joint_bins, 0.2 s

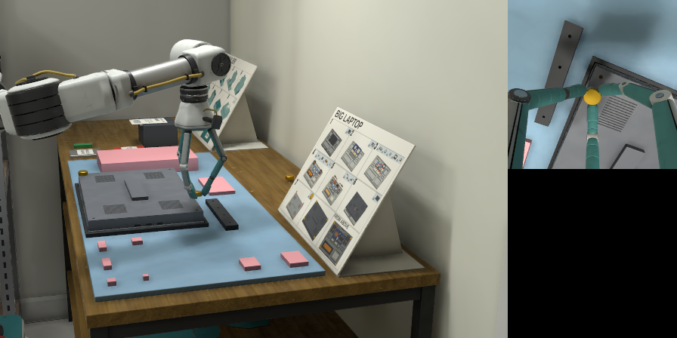R joints 138 72 -112 95 -79 97 30, 551 -398 82, 2 2 -100, -99 14 -2, 19, tips 0 -15 199, 13 8 199, -14 8 199. Torso joints 161. Base. Camera 228 -1886 553, 28 92 -27, 96 -29 1

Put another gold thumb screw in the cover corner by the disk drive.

132 140 129 140 129 133 63 5 128 128 128 127 128 128 128 128 128 128 128 128 128
